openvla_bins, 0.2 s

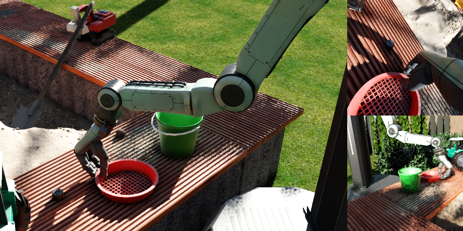R -215 170 1411, 29 87 39, -92 13 38, 0, tips 20 48 148, 27 65 150, 5 66 150, -16 61 146. Camera 886, 4 -87 -50

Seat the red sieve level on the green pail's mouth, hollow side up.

128 128 128 128 128 128 0 128 130 127 128 126 127 129 127 127 128 127 128
